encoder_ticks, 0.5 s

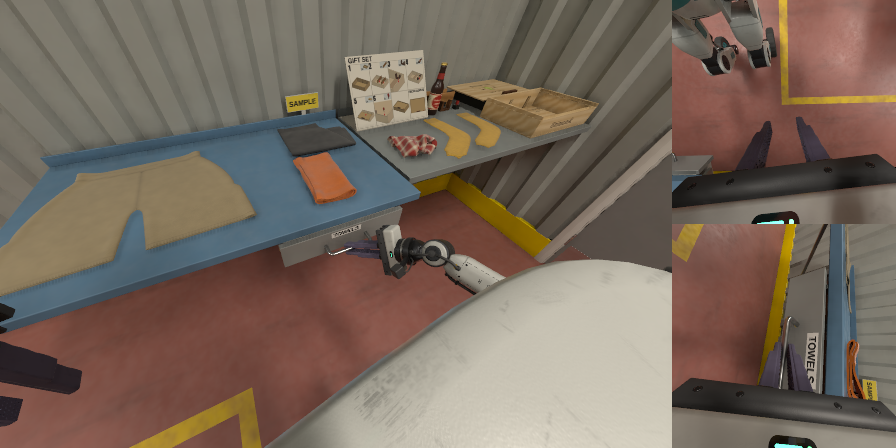R joints -20 40 3 106 -107 30 -112, 484 -305 731, 77 40 -50, 57 -7 82, 12. L joints 97 60 -83 125 100 -99 65, 360 238 947, 0 0 -100, 1 100 0, 45. Torso joints 311. Base. Head -32 46. Camera 140 -43 1281, 59 -37 -72, -52 -85 0
1826,2500,2077,3255,830,2395,777,12,3147,2733,1107,3470,3189,925,2792,45,311,0,0,2048,1688,2569

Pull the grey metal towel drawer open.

1666,2487,2142,3352,849,2354,740,9,3146,2735,1106,3473,3188,927,2793,45,312,0,0,2048,1689,2569
